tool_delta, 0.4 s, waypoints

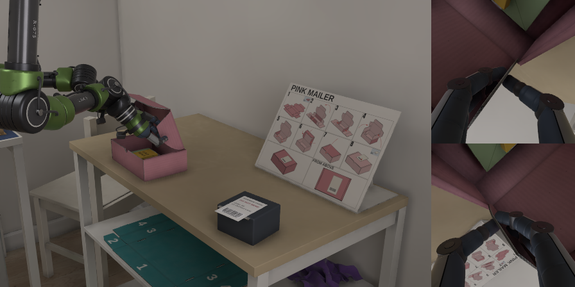R -163 547 1552, 57 54 63, -32 -56 77, 0, tips 0 -12 143, 12 -2 144, -12 10 147. L -273 546 1720, 80 53 29, -59 56 59, 0, tips 0 7 143, 12 -3 145, -12 -13 148. Base. Camera 1481, 0 35 94, 100 0 0

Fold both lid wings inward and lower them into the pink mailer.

R526478505479471489501t500519491i500488493m500468481 L528524505521472511500t500482491i500515492m500531484 B500500500
